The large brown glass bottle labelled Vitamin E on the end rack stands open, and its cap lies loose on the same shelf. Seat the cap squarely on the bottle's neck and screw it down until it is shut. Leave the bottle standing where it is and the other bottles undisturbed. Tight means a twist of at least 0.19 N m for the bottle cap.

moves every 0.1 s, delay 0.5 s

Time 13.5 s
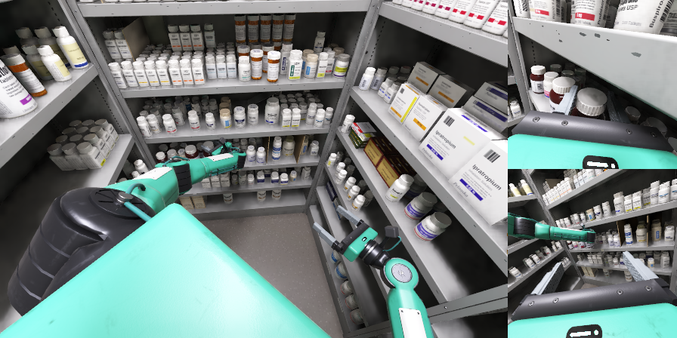C547 R555642333441507580580515558110e576654198 L437670455423509563564500577053e437618351

hold
hold
L500504498
L500508499500502500500
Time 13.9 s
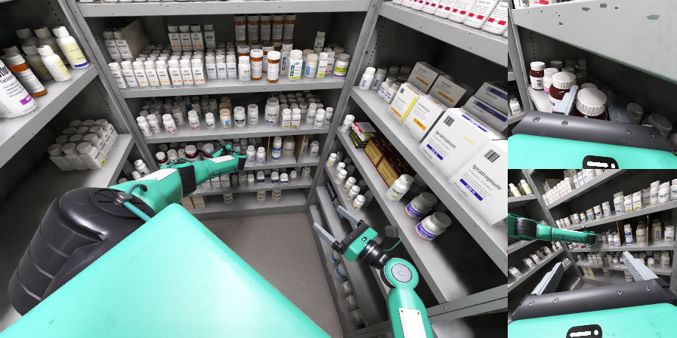C547 R555642333441507580580515558110e576654198 L437673455423509563564500577053e440619350

L501509500500510499500
L502509500499518499500
R499500501 L501509500499522499500
L502509500499523498500
L502509500498523499500
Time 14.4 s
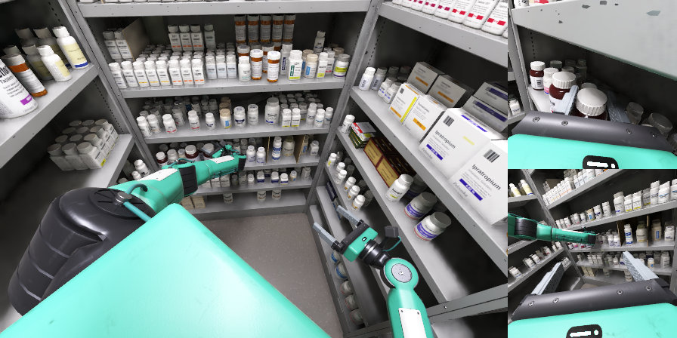C547 R555642334441507580580515558110e576654199 L436673456423508564564500577053e441619351

L502509500498523499500
L503509499498523499500
L503509499498523499500
L503509498497523499500
